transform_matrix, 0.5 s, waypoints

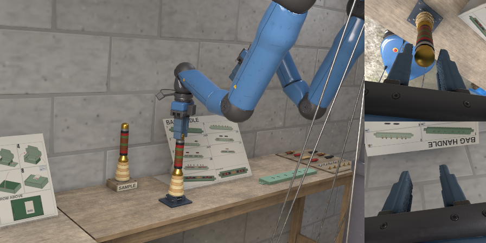R 557 -219 461, 59 0 -81, 0 100 0, 43. L 553 86 259, 0 0 -100, 32 -95 0, 38. Base. Camera -514 1198 622, 68 -71 -20, -71 -70 8
right matrix: -0.809 0.000 0.588 0.557 0.002 1.000 0.003 -0.219 -0.588 0.004 -0.809 0.461; gripper: 0.043
left matrix: 0.947 0.321 0.001 0.553 0.321 -0.947 -0.002 0.086 0.000 0.002 -1.000 0.259; gripper: 0.038
base: 0.000 0.000 0.000

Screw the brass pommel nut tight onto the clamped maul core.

left matrix: 0.161 0.987 0.002 0.553 0.987 -0.161 -0.001 0.086 0.000 0.002 -1.000 0.260
